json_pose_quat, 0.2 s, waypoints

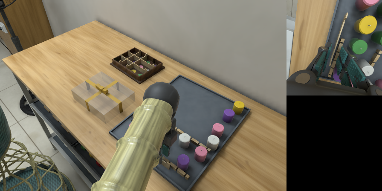R 554 -484 61, -1 0 -100, 98 22 -1, 24. Base. Camera 307 -778 675, 40 60 -69, 81 -58 -3
{"arm": {"position": [0.554, -0.484, 0.061], "rotation": [0.005, -0.626, -0.780, 0.001], "gripper": 0.024}, "base": [0.000, 0.000, 0.000]}

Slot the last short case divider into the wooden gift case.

{"arm": {"position": [0.554, -0.484, 0.045], "rotation": [0.004, -0.626, -0.780, 0.001]}}
